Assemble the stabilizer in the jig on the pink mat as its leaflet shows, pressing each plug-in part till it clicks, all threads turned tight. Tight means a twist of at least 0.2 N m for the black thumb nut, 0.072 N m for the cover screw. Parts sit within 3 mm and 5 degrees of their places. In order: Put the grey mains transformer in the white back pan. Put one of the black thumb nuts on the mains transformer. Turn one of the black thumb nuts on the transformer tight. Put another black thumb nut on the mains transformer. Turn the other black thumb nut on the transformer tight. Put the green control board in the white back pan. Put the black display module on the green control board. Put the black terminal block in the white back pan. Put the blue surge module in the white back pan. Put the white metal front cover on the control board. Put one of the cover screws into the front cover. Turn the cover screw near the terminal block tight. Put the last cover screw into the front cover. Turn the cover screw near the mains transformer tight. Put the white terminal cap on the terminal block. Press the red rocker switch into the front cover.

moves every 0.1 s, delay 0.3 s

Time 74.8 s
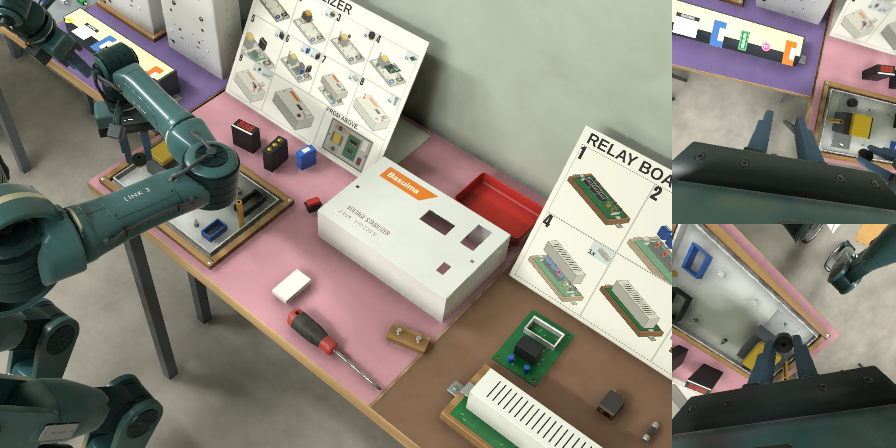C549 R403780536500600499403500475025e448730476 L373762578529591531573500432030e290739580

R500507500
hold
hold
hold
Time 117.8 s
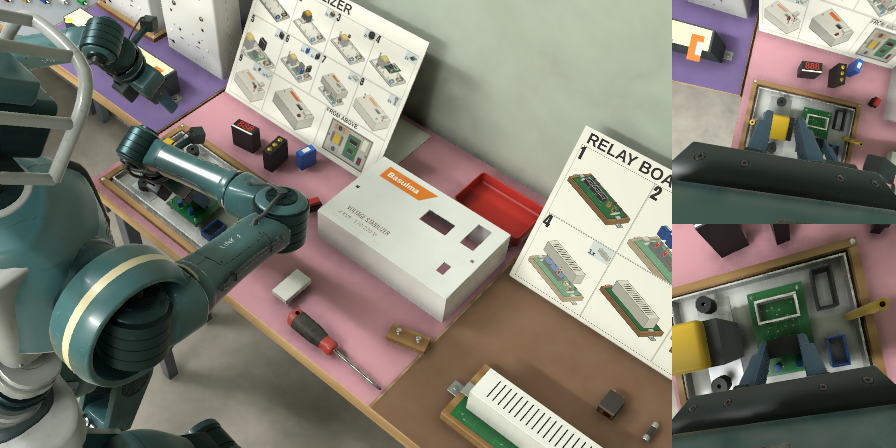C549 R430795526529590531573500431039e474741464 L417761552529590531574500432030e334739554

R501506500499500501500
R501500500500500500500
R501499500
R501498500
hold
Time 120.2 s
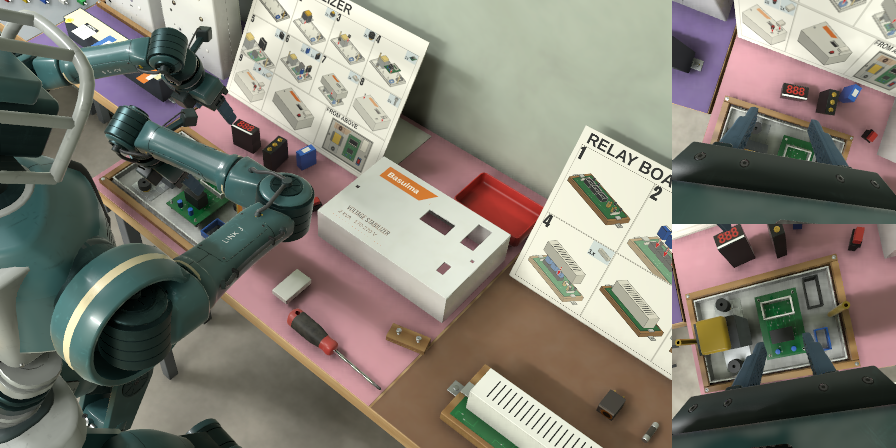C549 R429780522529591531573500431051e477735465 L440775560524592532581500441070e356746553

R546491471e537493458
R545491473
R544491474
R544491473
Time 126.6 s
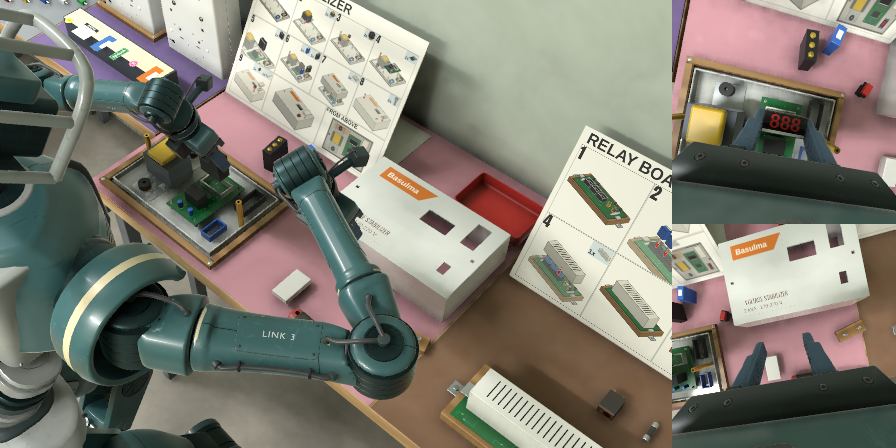C549 R499761478529591531573500432051e509722391 L439781535527592529573500432051e359752550

hold
hold
L499504501
L499507502500500501500
L499507501
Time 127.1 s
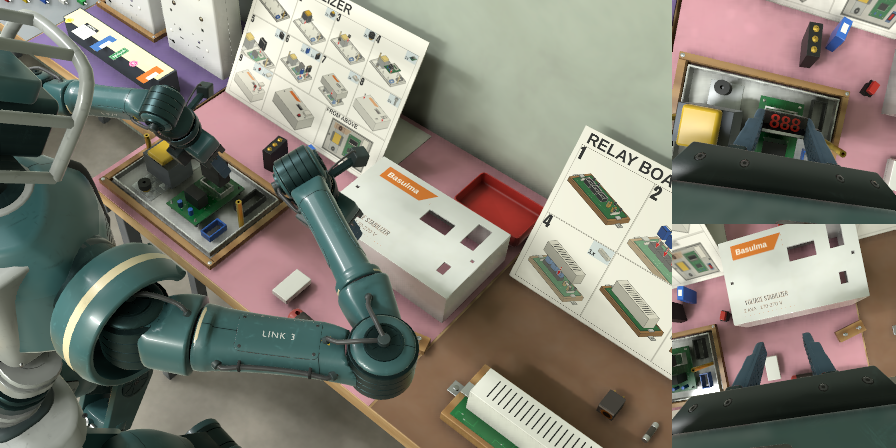C549 R499761478529591531573500432051e509722391 L439785535527592529573500432051e358753549

L500505500
L500505500
L500505500
L500505500
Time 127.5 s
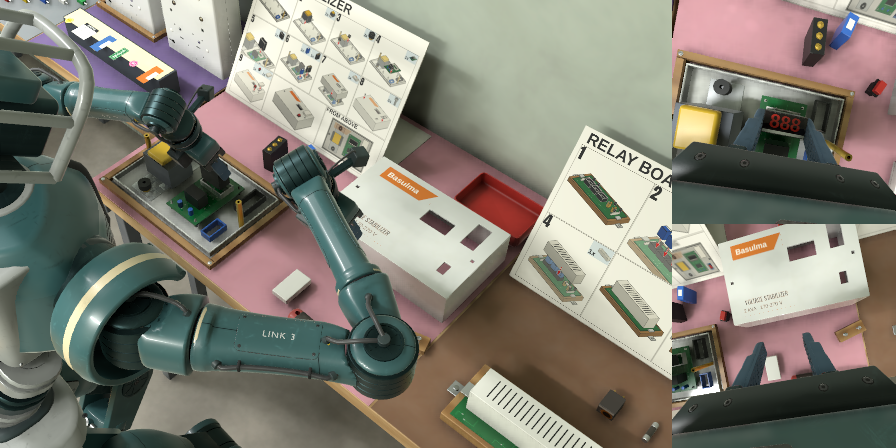C549 R499761478529591531573500432051e509722391 L438787535526592529573501432051e357754549

L500505500
hold
hold
hold
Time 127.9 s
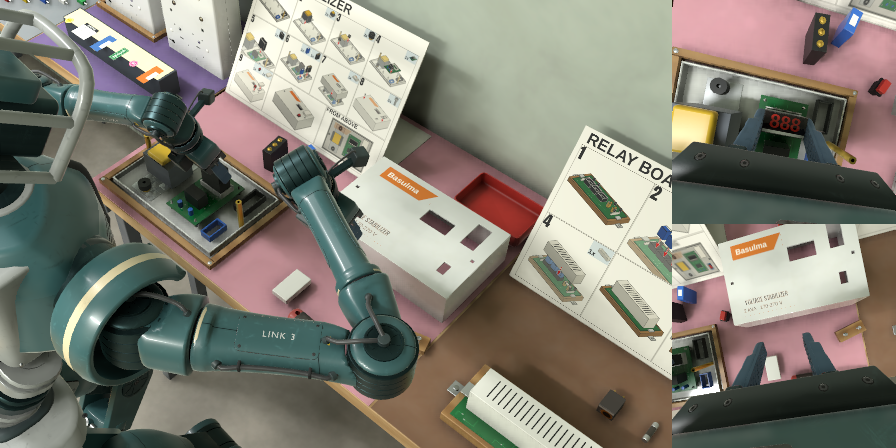C549 R499761478529591531573500432051e509722391 L439789535526592529573501432051e357755549

L500504500
L500506501
L500509501
L500512501
L501513501499500501500
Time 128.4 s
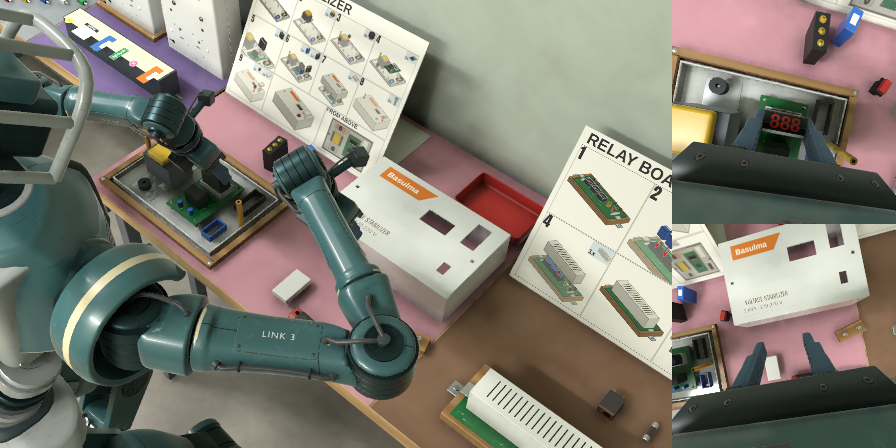C549 R499761478529591531573500432051e509722391 L439790535526592529573501432051e357755549

L501513502
hold
hold
hold
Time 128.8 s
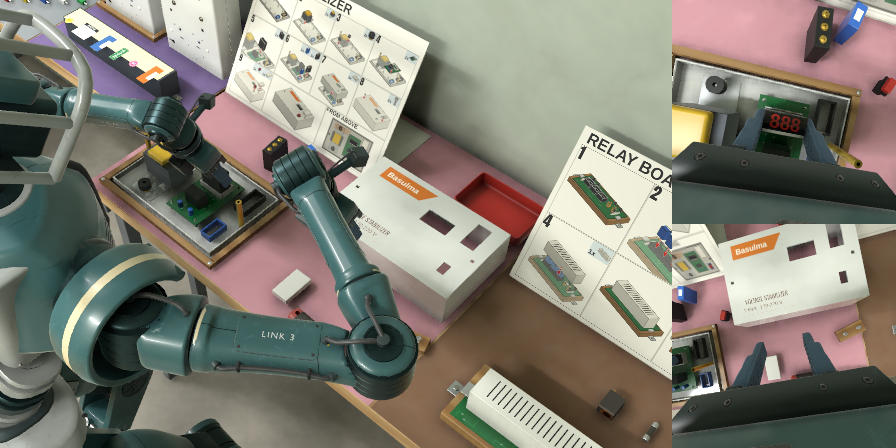C549 R499761478529591531573500432051e509722391 L439792535526592529573501432051e356756548

L500505501
L500501500500500500500
L500499500
hold
L501498500
hold
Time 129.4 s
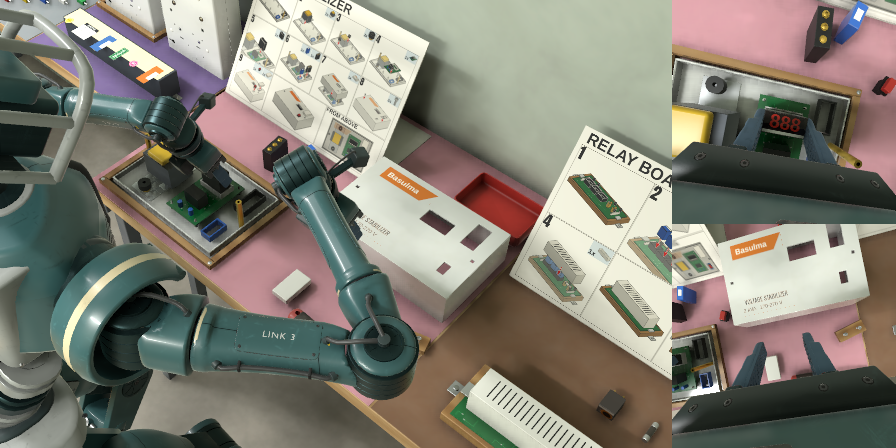C549 R499762478529591531573500432051e509722391 L439792535526592529573501432051e356756548

hold
L500499500
L500500500500500500512
hold
hold
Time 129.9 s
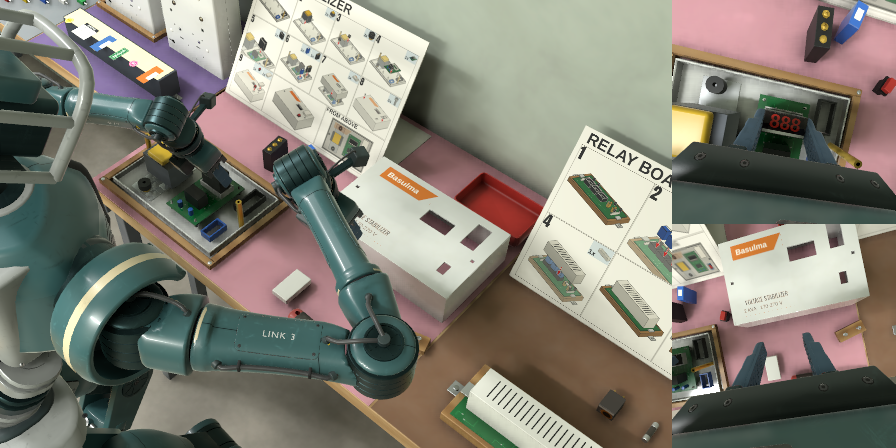C549 R499761478529591531573500432051e509722391 L439792535526592529573501432051e356756548

hold
hold
hold
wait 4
L499498499
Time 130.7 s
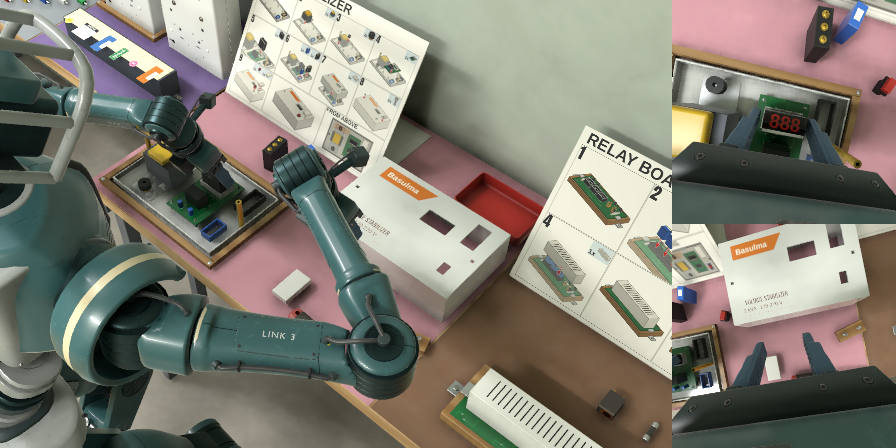C549 R499761478529591531573500432051e509722391 L439792535526592529573501432063e356756548

L498495498
L497489497
L496484496
L496477495
L497472495500500500477e506485507
L502472499e509482507
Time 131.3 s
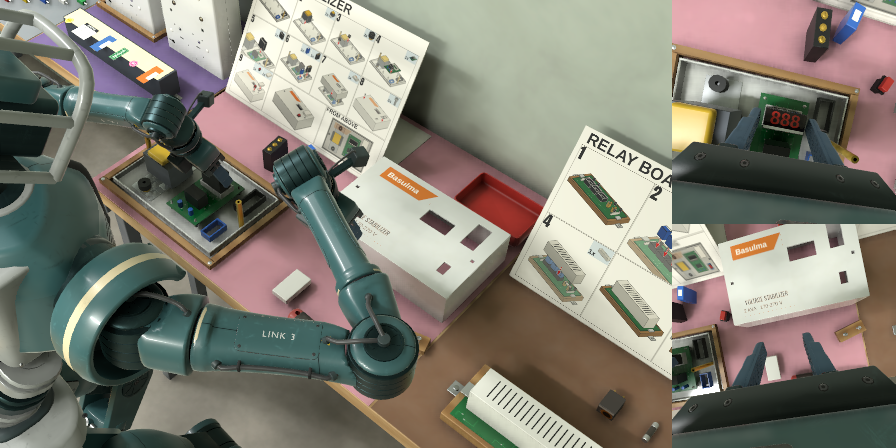C549 R499761478529591531573500432051e509722391 L438789535526592529573501432063e356755549

L509478505500498500500e511479507
L521488514500497500500e517480504
L531497522501496499500e520488500
L537504526501495499500
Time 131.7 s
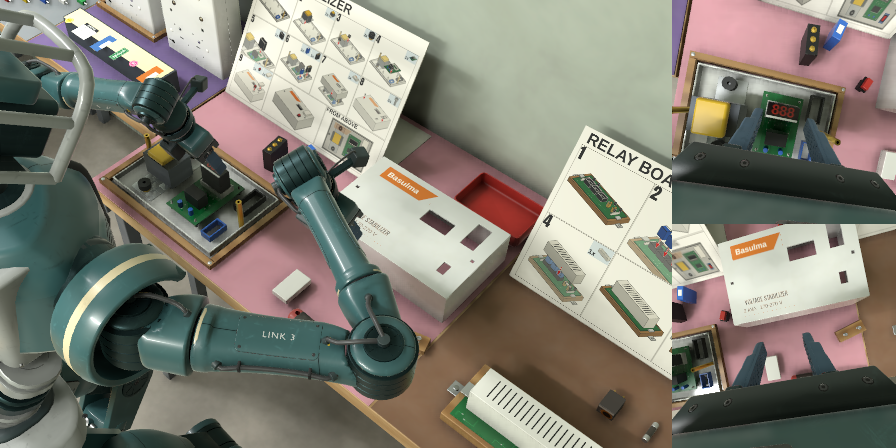C549 R499762478529591531573500432051e509722391 L437778533526592529573501432053e359749551

L538507527501495499500
L533508524501496498500
L526509519501497498500
L517508513501498499500
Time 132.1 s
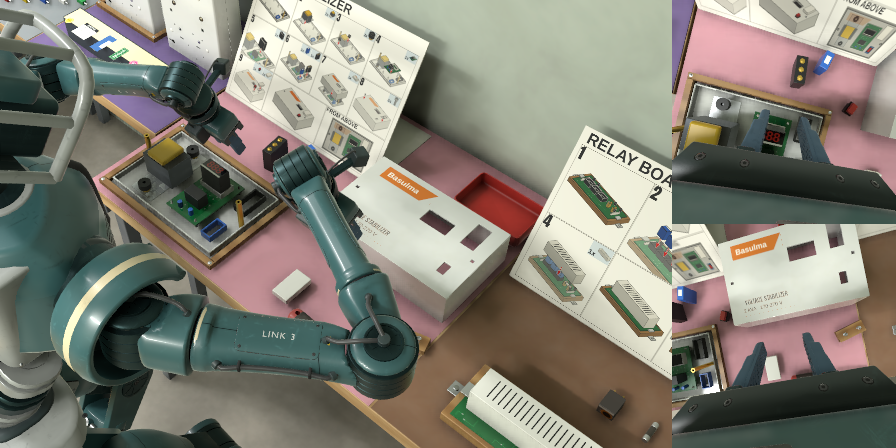C549 R499761478529591531573500432051e509722391 L449776541525592531577501436040e367744551

L510505507
hold
L501501501
hold
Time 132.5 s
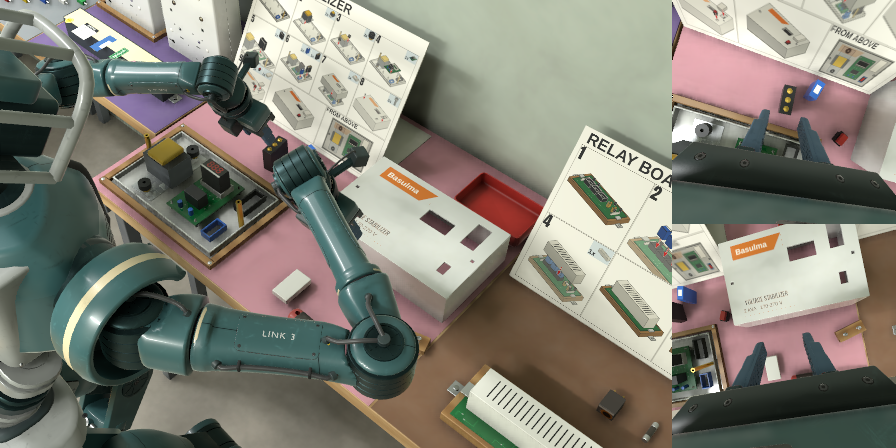C549 R499761478529591531573500432051e509722391 L460779550524591533580500440040e375744549

hold
L501504501
L502508503
L504515505
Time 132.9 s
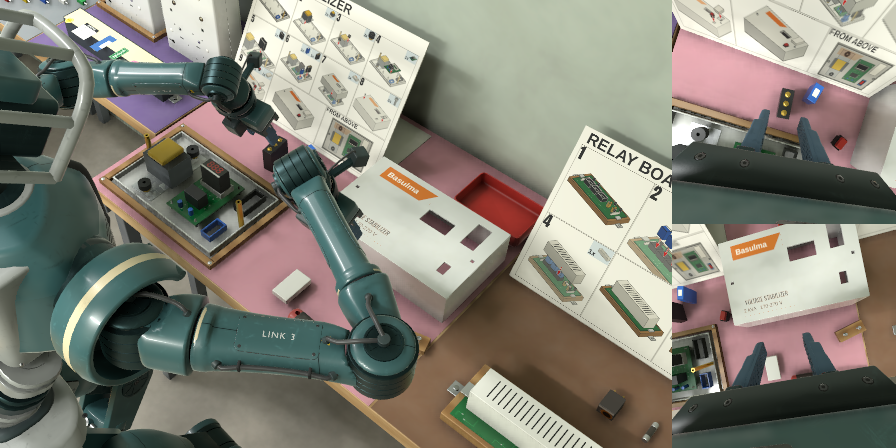C549 R499761478529591531573500432051e509722391 L461780550525591533580500440040e376744548

L506521507500500501500
L507523507
L506521507
L505518507500500500500
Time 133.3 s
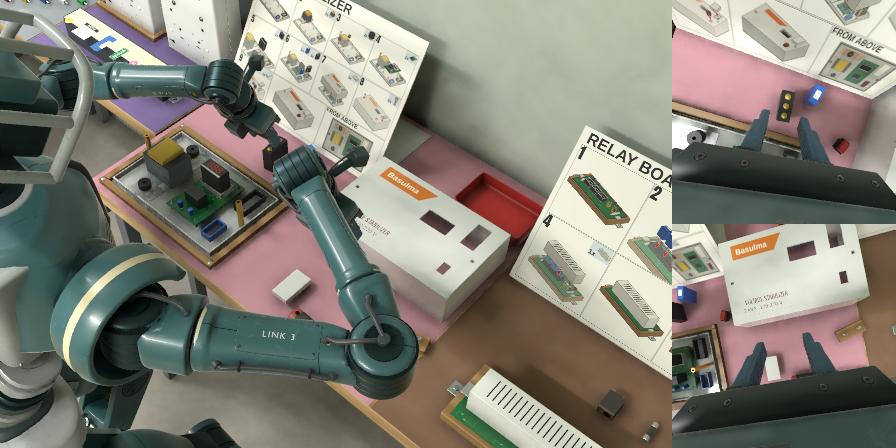C549 R499761478529591531573500432051e509722391 L462783552525591533580500440040e376745548

L504516506
L503511504
L502506502
hold
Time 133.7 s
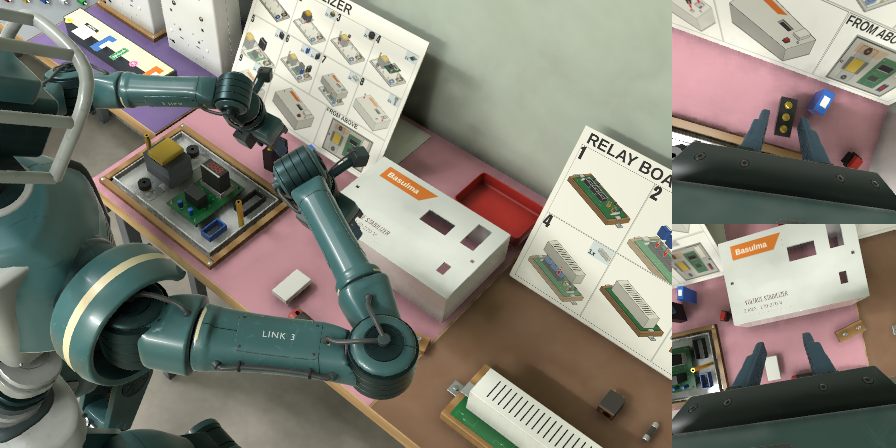C549 R499761478529591531573500432051e509722391 L465793555524591533580501440040e377748546

L500501500
L500500500500500500460
L500500500
hold
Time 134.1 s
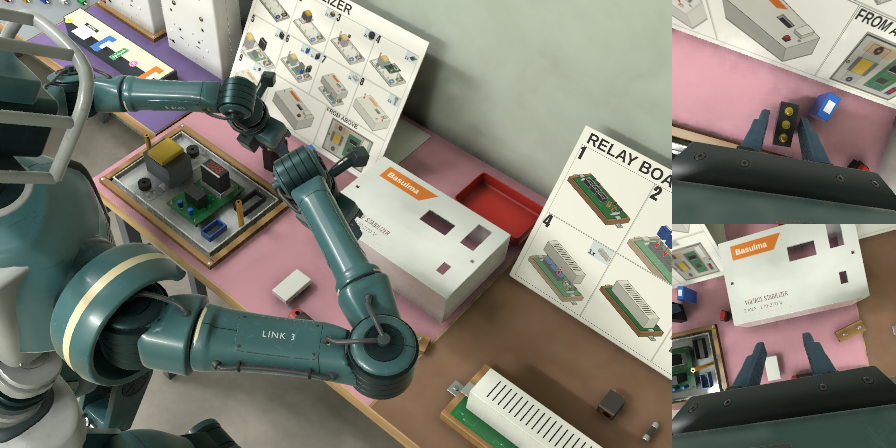C549 R499761478529591531573500432051e509722391 L466796556524591533580501440040e378749545

hold
hold
hold
hold
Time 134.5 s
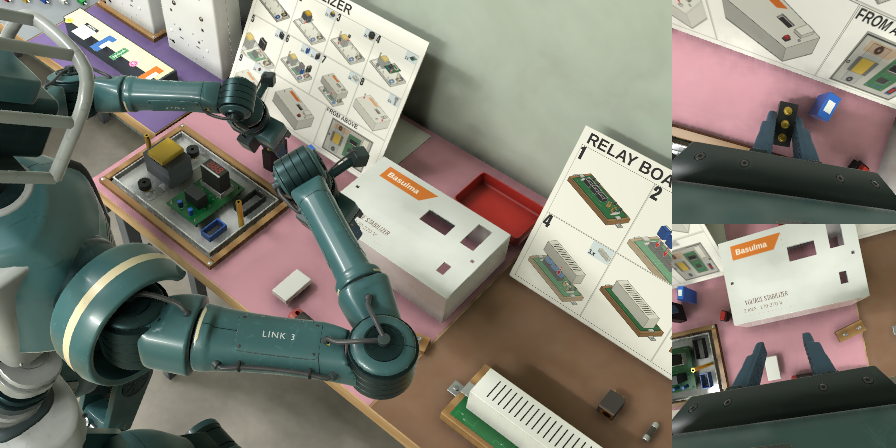C549 R499761478529591531573500432051e509722391 L466796556524591533580501440021e378749545

hold
L500495500
L500488500
L500479500
L499472499
L499465498
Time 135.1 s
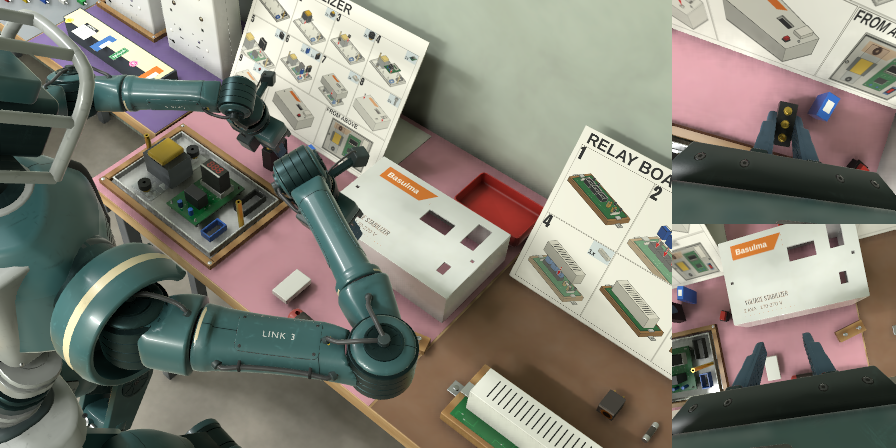C549 R499762478529591531573500432051e509722391 L466795556524591533580501440021e378749545

L498461496
L495467487500501500500
L491476476500503500500
L487487466500504500500
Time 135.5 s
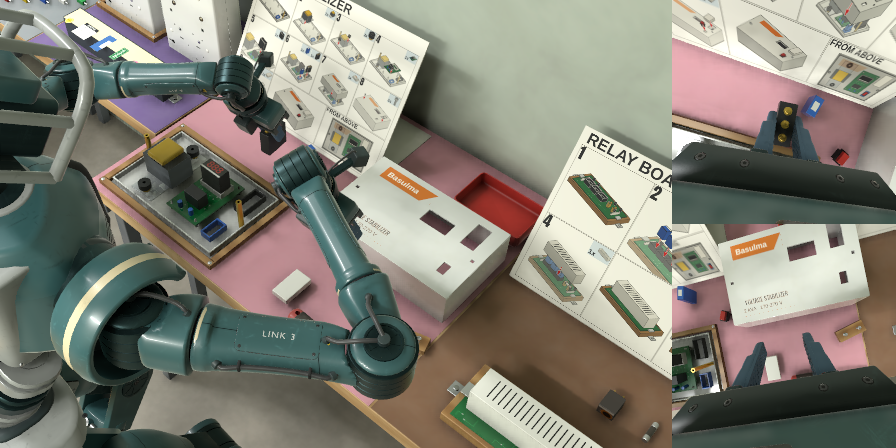C549 R499761478529591531573500432051e509722391 L466782555524591533580501440021e379744547

L484495459500504500500
L483503457500505500500
L484508458500505500500
L487516467499503500500
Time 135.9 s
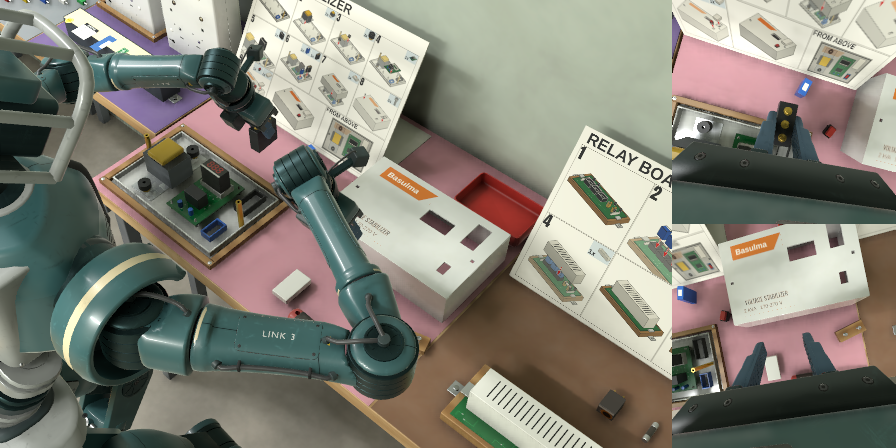C549 R499761478529591531573500432051e509722391 L461772544526591532577501437021e378741548

L492524478499502500500
L496527490
L499526496
L500521499
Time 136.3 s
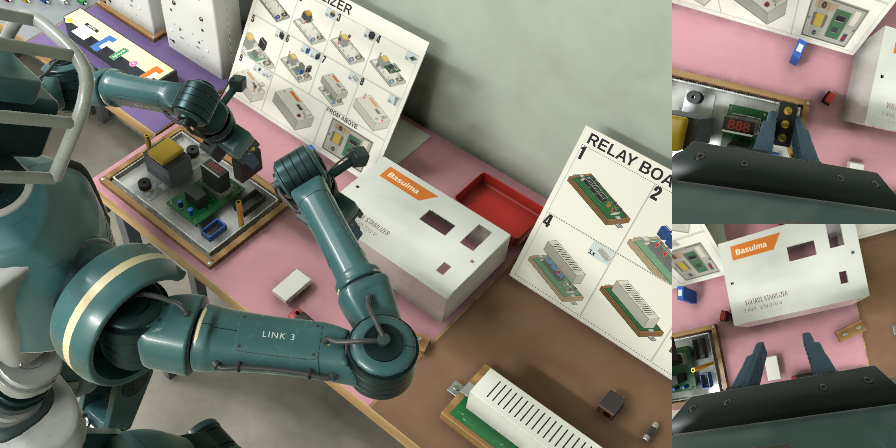C549 R499761478529591531573500432051e509722391 L455776529528591531574500433021e376745548

L500514500
L500506501
hold
hold
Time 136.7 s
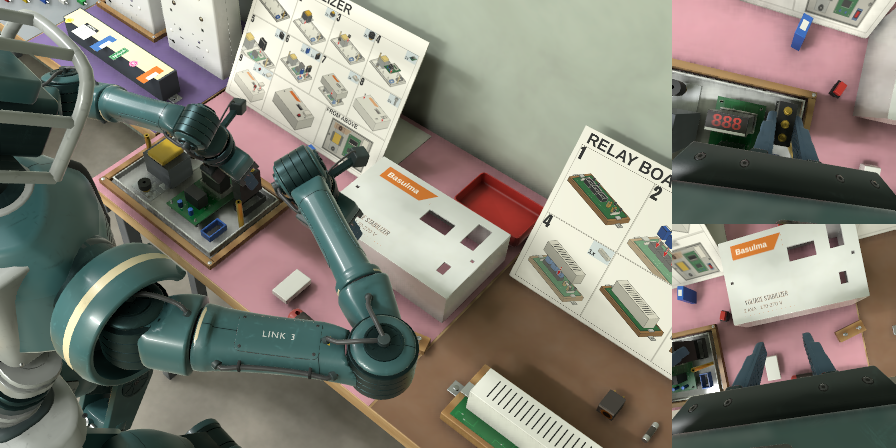C549 R499761478529591531573500432051e509722391 L454787526528591530573500432021e375750546

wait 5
L501503500500500501500
L501507500
L501508500500501501500
L500506500
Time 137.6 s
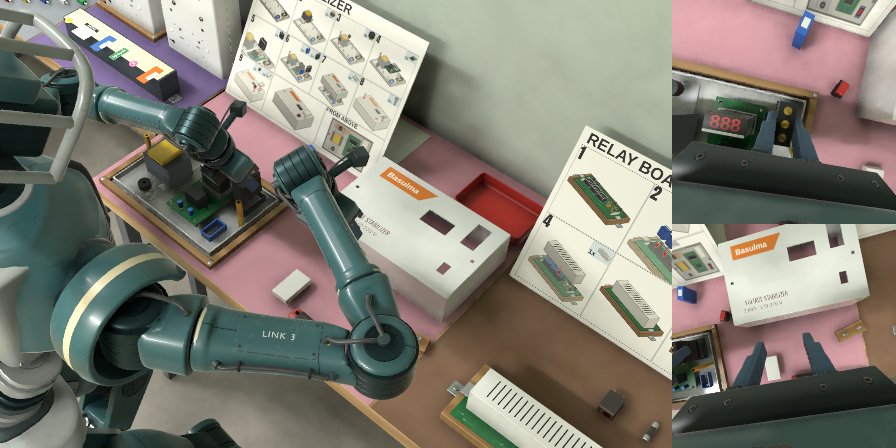C549 R499761478529591531573500432051e509722391 L454788527528591530573500432021e374751546

L500505500
L500506500
L500507500
L500507500
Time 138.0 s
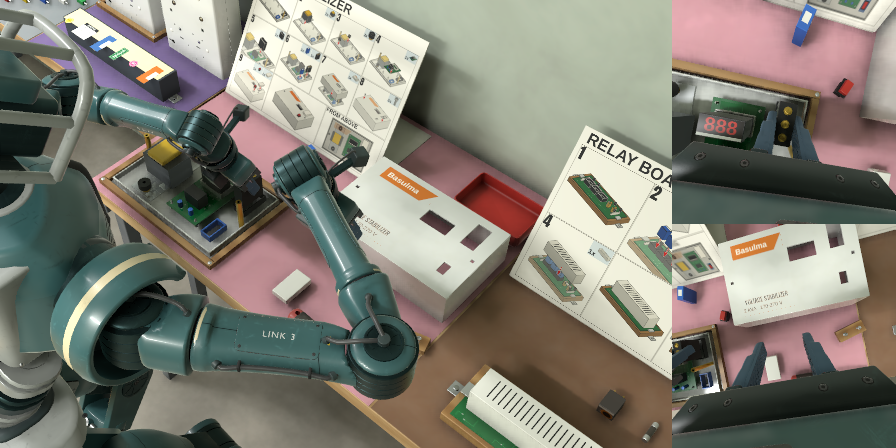C549 R499761478529591531573500432051e509722391 L455791527527591530573501431021e374752546

L500504500
hold
hold
L500502500
